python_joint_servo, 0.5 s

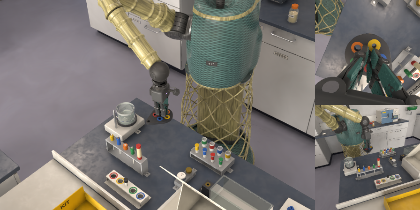R joints 143 34 39 123 -59 -58 -21, 600 -143 206, 1 0 -100, 99 -15 1, 8. Torso joints 650. Base. Camera 1975 354 1556, -70 -26 -67, -31 95 -5
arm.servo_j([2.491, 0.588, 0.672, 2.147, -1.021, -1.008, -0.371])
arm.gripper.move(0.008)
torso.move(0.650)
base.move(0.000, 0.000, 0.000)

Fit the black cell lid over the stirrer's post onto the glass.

arm.servo_j([2.632, 0.862, 0.543, 2.228, -1.118, -1.150, -0.642])
arm.gripper.move(0.000)
